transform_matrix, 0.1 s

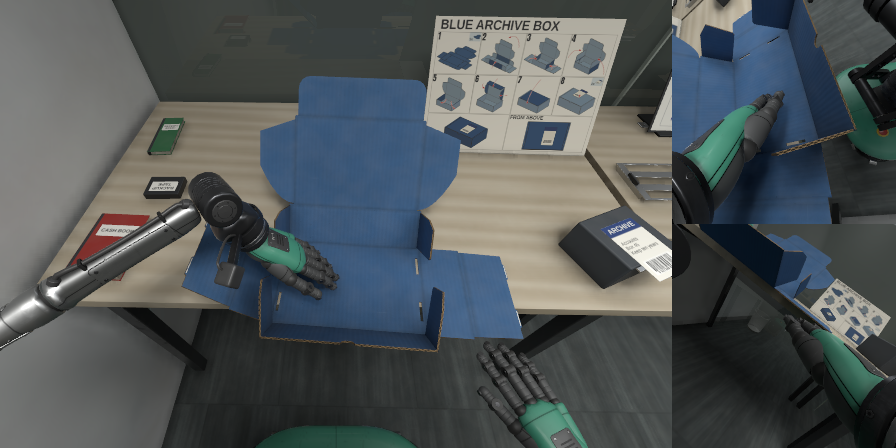R 215 -274 674, 44 22 -87, 83 27 49, 29, tips 55 104 74, 27 144 97, 5 153 102, -18 145 97, -40 123 85. L 383 105 782, -13 26 -96, -19 94 29, 30, tips 55 -104 74, 27 -143 97, 4 -154 102, -17 -145 98, -40 -123 85. Base. Head 0 45. Camera 130 1 1292, 62 0 -79, 0 -100 0
right matrix: -0.344 0.828 0.444 0.215 0.937 0.273 0.217 -0.274 0.059 0.491 -0.869 0.674; gripper: 0.029; thumb: 0.055 0.104 0.074; index: 0.027 0.144 0.097; middle: 0.005 0.153 0.102; ring: -0.018 0.145 0.097; little: -0.040 0.123 0.085
left matrix: -0.973 -0.190 -0.131 0.383 -0.219 0.939 0.265 0.105 0.073 0.286 -0.955 0.782; gripper: 0.030; thumb: 0.055 -0.104 0.074; index: 0.027 -0.143 0.097; middle: 0.004 -0.154 0.102; ring: -0.017 -0.145 0.098; little: -0.040 -0.123 0.085
base: 0.000 0.000 0.000
head: 0.000 0.784

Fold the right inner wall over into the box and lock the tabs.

right matrix: -0.336 0.813 0.476 0.250 0.941 0.304 0.145 -0.283 -0.027 0.497 -0.867 0.677; gripper: 0.030; thumb: 0.056 0.103 0.075; index: 0.027 0.143 0.097; middle: 0.004 0.153 0.102
left matrix: -0.968 -0.184 -0.170 0.381 -0.233 0.909 0.344 0.111 0.091 0.373 -0.923 0.770; gripper: 0.015; thumb: 0.056 -0.104 0.074; middle: 0.000 -0.133 0.120; ring: -0.017 -0.145 0.097
head: 0.003 0.783
